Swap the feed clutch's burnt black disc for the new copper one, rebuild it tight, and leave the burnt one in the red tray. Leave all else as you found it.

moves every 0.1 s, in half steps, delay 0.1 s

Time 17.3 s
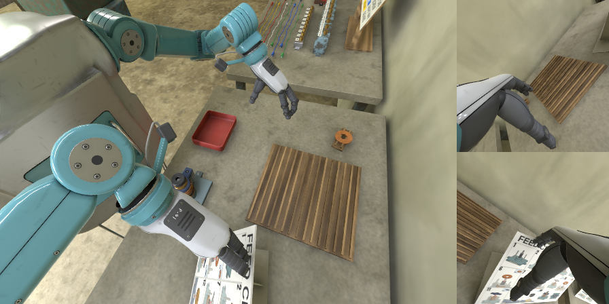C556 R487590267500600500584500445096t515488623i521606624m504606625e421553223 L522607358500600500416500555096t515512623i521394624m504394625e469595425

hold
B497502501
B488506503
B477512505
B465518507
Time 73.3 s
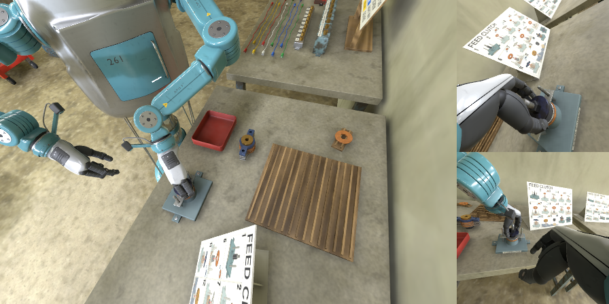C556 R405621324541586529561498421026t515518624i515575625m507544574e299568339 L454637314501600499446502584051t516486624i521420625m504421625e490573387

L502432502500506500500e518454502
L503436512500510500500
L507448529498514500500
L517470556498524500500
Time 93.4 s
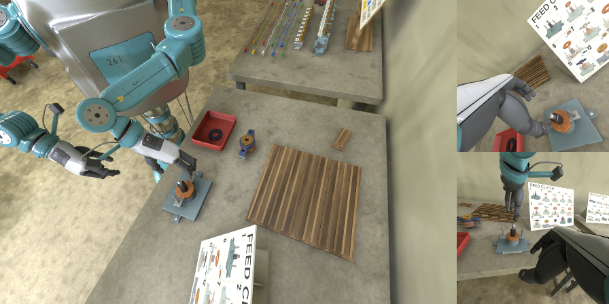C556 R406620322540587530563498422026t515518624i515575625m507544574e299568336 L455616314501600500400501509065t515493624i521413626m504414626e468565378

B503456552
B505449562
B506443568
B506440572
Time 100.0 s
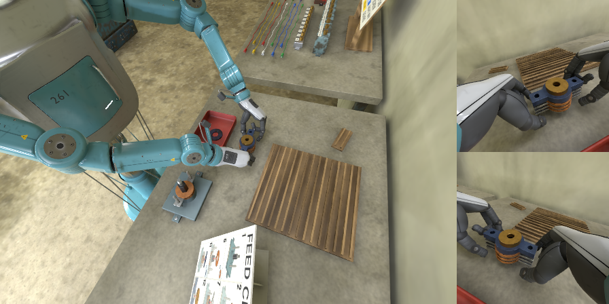C556 R501652345519587546594498465022t515521624i515573625m507544575e401589314 L510652368484587453406502535022t515479625i515427626m506457575e460580456

Rt500503500i500498500 Lt500496500i500504500
R498500500502500500500t500504500i500496500 L498500500t500494500i500506500
Li500506500
Rt500503500i500496500 L498500500500498500500t500494500i500506500
Rt500503500i500496500 Lt500495500i500506500
Ri500496500 Lt500495500i500506500
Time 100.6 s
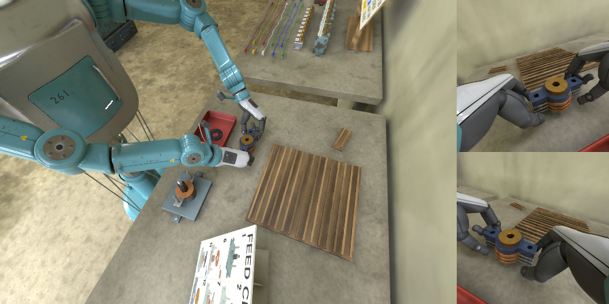C556 R500652345519586547594498465017t515525624i515569625m507544575e401589314 L509652368484587453406502535013t516473625i516434626m506457575e460581456

Rt500503500i500496500 Lt499495500i500507500
Rt500503500i500496500 Lt501487496i502513496m500500498
Rt500503500i500496500 Lt502474490i504525489m500500497
Rt500503500i500501500 Lt504464483i507534481m500500497
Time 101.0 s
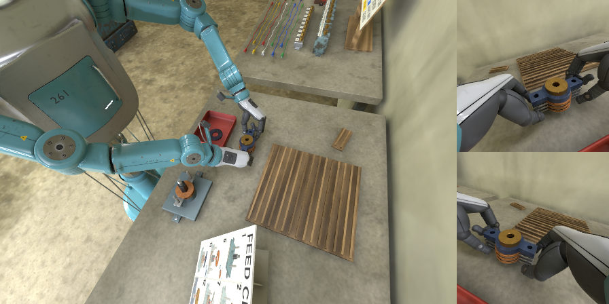C556 R500652345519586547594498465011t516528624i515565625m507544575e401589314 L509652368484587453406502534008t515470625i515438626m506457574e460581456

Rt500499500i499500500 L500500500i507533482m500500497
Rt501511497i502487496m500500498 Lt504464483i507535482m500500497
Rt502524491i504474490m500500497 Lm500500497
Rt503533485i506467484m500500497 Lm500500497
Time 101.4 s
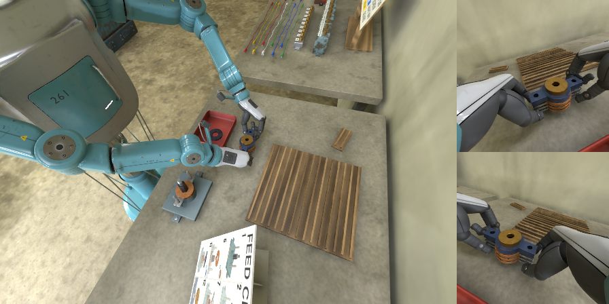C556 R500652345519586547594498465008t516530624i515563625m507544574e401589314 L509652368484587453406502534006t516468624i516439625m506456570e460581456

Rm500500497
R500498500t503532485m500500497 Lm500500497
Ri506468484m500500497
R500496500t503532486m500500497 L500496500m500500497
R500490500 L500490500
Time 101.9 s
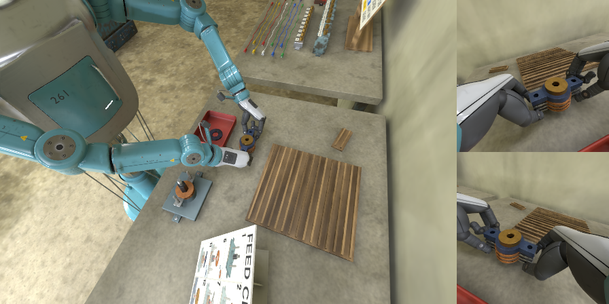C556 R500652345519586547594499465006t516532623i516562625m507544569e401589314 L509652368484587453406502534006t516468624i516438626m507456566e460581456

R500484500m500500497 L500486500m500499497
R500480500 L500482500
R500484498t504532485m500500497 L500484500
R500488498 L500488500
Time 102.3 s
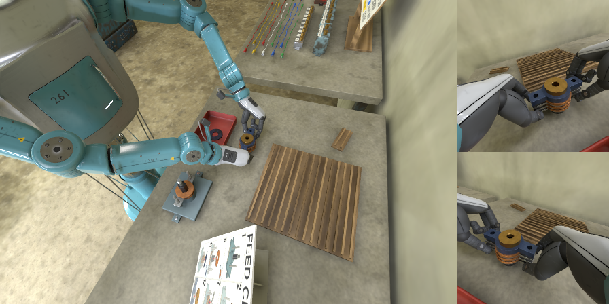C556 R500650345519586547594499465006t515532624i515562625m507544566e401589312 L509650368484587453406502534006t515468624i516438626m507455563e460580456

Rm500501497 L500492500
hold
hold
hold
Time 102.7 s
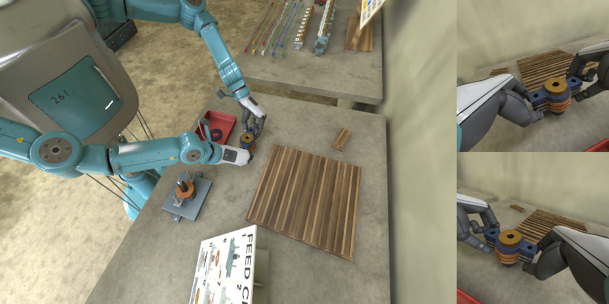C556 R501649345519586547594499465007t515532624i515562625m507545563e401588311 L509649368484587453406502534006t515468624i516438626m507455563e460580457

hold
R496490500 L498490502
R494480497 L496480500
R494464495 L494464495
R493450491 L491450493
R487436489 L489436491
